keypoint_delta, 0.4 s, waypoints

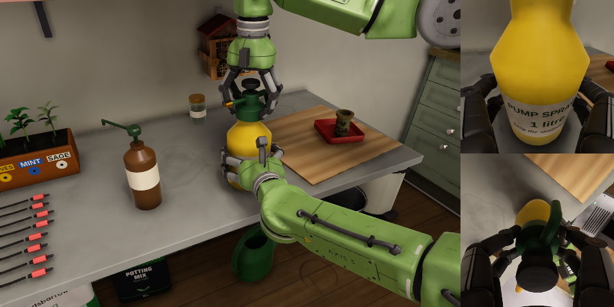R 42 283 600, 0 100 1, 92 0 -38, 44, tips 19 -30 145, 18 30 146, -18 32 146, -18 -32 145. L 41 406 598, -19 19 96, 98 0 19, 91, tips 19 55 147, 18 -52 147, -18 -52 147, -18 54 147. Base. Camera 479, 0 56 83, 100 0 0

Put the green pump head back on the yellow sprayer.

R498502499545499523456500478t499530489i503457480m503453477r503546477 L500501500485500497514500502t500467497i499553486m499555486r499439485 B500500500
